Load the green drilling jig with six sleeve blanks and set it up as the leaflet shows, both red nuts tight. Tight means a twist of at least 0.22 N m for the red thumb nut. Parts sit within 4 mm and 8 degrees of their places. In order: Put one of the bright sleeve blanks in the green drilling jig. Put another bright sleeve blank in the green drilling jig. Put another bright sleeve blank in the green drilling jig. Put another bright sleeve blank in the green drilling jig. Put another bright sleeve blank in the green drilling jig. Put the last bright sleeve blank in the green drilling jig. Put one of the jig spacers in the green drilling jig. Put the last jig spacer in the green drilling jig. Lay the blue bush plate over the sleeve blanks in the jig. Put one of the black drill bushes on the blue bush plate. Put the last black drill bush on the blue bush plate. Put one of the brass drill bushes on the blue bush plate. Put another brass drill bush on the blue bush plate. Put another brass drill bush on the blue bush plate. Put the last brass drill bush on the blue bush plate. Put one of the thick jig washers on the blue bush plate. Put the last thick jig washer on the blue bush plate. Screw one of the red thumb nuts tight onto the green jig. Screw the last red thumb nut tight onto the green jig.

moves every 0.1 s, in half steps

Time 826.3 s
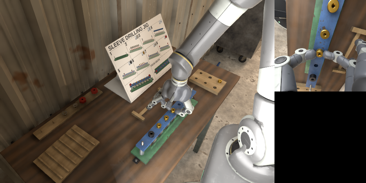C546 R544679398500600500413500549015t500478658i530600675m500517659r470600674e576523363

Rt500498500m500501500
Rt500497500m500503500
Rt500496500m500504499
Rt500494500i500507496m500508500r500507496
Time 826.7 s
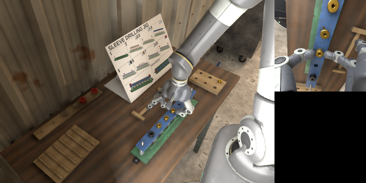C546 R544679398500600501413500549020t500476658i530600675m500519660r470600674e576523363

Rt500496500i500515491r500515491
Ri500516490r500516490
Ri500513490r500514490
Ri500509493r500508493
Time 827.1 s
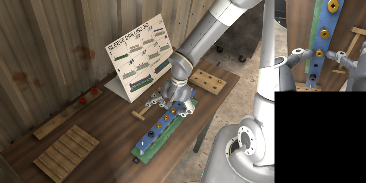C546 R544679398500600501413500549030t500472657i530615665m500526660r470616665e576523363

Ri500509493r500508494
Ri500507494r500506494
R504488502r500505496
R508472505500502500500i500503497
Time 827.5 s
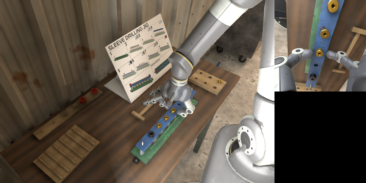C546 R544678398500600501413500549031t500471658i530621660m500526660r470623658e577523362

R522464517500508500500i500505496
R545468540500518500500
R565476559500526500500i500503497
R578484568499528498500
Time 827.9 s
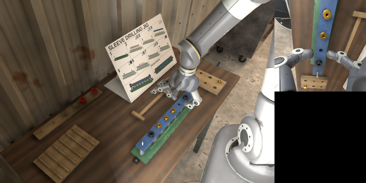C546 R553671406500600501420499560031t500471658i530625657m500526660r470625657e582520358

R581490568499530498500
R581496568500530500500
R582500570500530500500
R582506570500530500500
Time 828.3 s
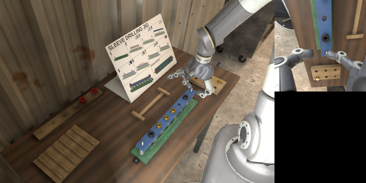C546 R571670422500600500436500577031t500471658i530625657m500526660r470625657e588523364

R581512568502530499500e534524540
R580518567502530499500
R580520567502530499500
R581524568502530499500
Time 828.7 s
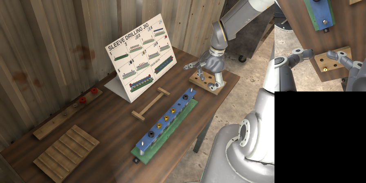C546 R589674438500600500456500590031t500471658i530625657m500526660r470625657e596529374

R580526567502530499500
R579528565500530500500
R577530566502528499500
R576534564502528499500
